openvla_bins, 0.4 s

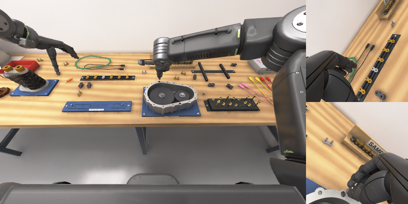R 32 -129 562, 0 61 80, 12 -79 60, 0, tips 12 34 104, 20 45 105, 4 48 105, -9 36 47, -18 35 43. L -358 -163 471, 0 61 80, -39 73 -56, 81, tips 13 10 103, 18 -89 104, 3 -90 105, -11 -90 102, -24 -88 86. Base. Head 0 53. Camera 1350, 0 -60 -80

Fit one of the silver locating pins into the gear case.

129 130 130 128 128 128 0 128 128 128 128 128 128 128 128 128 128 128 128 128 128 128 128 128 128 128 128 128 255 128 128 128 128 128 128 128 128 128 128 128 128 128 128 128 128 128 128 128 128
